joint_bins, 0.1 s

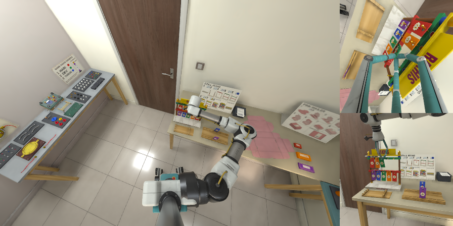R joints 81 49 -86 113 62 -86 80, 642 -231 276, 35 -10 -93, 89 -26 36, 1, tips 0 -8 199, 4 3 199, -6 3 199. Torso joints 464. Base. Camera 48 -10 1195, 53 -1 -85, -3 -100 0

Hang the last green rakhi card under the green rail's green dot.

128 128 127 129 127 127 128 0 128 128 128 128 128 128 128 128 128 128 128 128 128
